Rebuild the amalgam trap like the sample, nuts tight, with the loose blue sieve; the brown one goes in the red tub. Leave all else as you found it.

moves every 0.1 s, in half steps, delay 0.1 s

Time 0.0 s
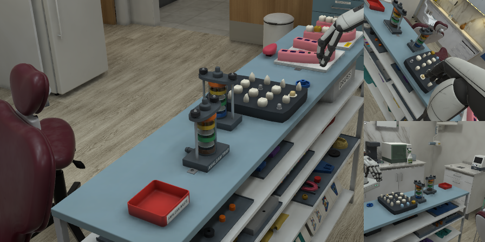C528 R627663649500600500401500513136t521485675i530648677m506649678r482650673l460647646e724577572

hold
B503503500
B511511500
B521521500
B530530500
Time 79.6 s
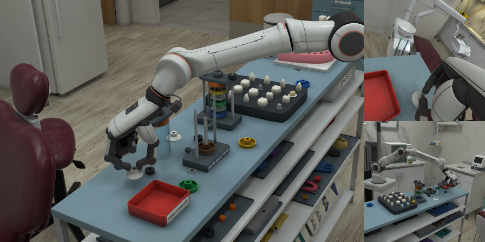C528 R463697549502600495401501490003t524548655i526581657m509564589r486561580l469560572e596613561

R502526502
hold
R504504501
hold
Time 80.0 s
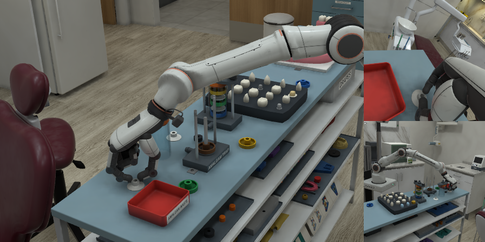C528 R463701549501600495401500490003t524548655i526580657m509564589r486561580l469560572e596613561

Rt500506498i501495498
R504502501t500502499i500498499
Rt500499500i500501500
Rt500498500
R502498500t500497500i500502500
R502478500t500497500i499503500
R502452500t500495500i499508500m500499502r500499502l500499502
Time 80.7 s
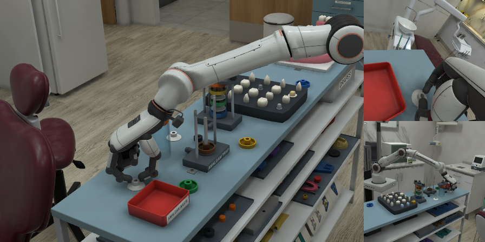C528 R463701549501600495401501490006t524546655i526582657m509564589r486561580l469560572e596613561

R502422502t500497500m500499508r500500505
R504406503t500499500m500497511r500499506l501497507
R511398506t500501500m499498511r500495506l502496506
R524404513m499500508r500496506l501498507
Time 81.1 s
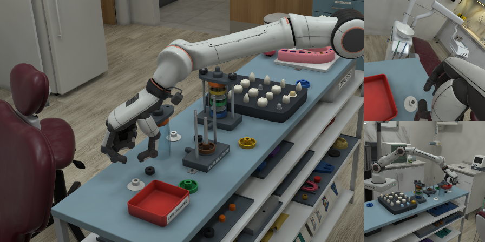C528 R463684549500600495401500490012t524542655i525589657m509562598r486560585l469557577e598610561

R545418529t500501500m500500503r500499506l501499506
R565436542m500501503r500501505l500501504
R576444548r500500503l500500503
R580448549r500500502
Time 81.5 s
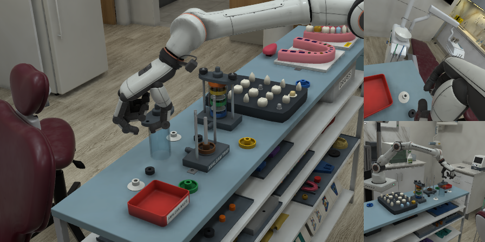C528 R476666557500600495400499490011t524544655i525590657m509562605r486557593l469556584e612595564

R580450551
R580450551l501500500
R580450551
R580450549
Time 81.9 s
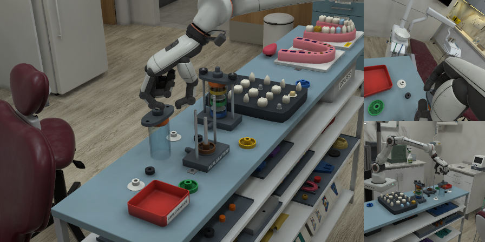C528 R493655568499600495400499490011t524544655i525590657m509562605r486557594l470556585e628584566

R580452549
R578460548
R558508536
R538558524
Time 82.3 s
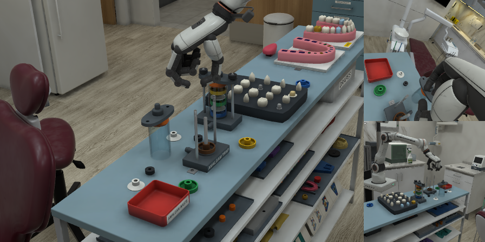C528 R507648577499600495400499490011t524544655i525590657m509562605r486557594l470556585e639579567

R518594512
R507600505
R504604501
R502600500
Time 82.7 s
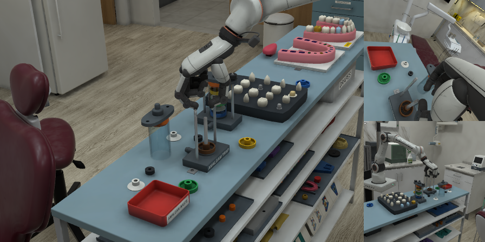C528 R511668579501600495401501490011t524544655i525590657m509562605r486557594l470556585e640579568

R502600500
R504592501
R504574501
R502548500
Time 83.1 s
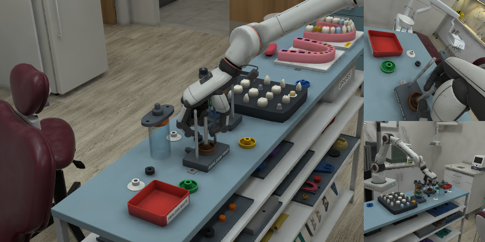C528 R511689579502600495401501490011t524544655i525590657m509562605r486557594l470556585e634581569

R502524500
hold
hold
Rt500503500i500497500
Rt500505500i500495500
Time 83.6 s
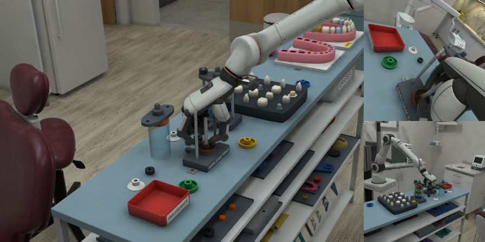C528 R511694579501600495401501490010t524544655i525589657m509562605r486557594l470556585e632582570

hold
Rt500499500i501495500
Ri501495500
Ri501495500
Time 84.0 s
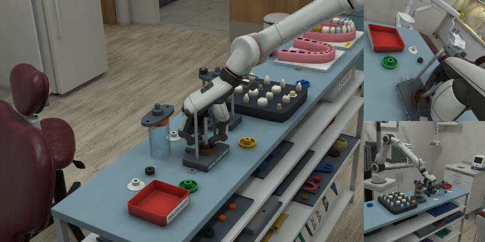C528 R511694579501600495401501490006t524545655i526583657m509562605r486557594l470556585e632582570

Ri500495500
Ri500494500
Rt500503499i500498499
Rt501506498i501498497m500500498r500500497l500500498
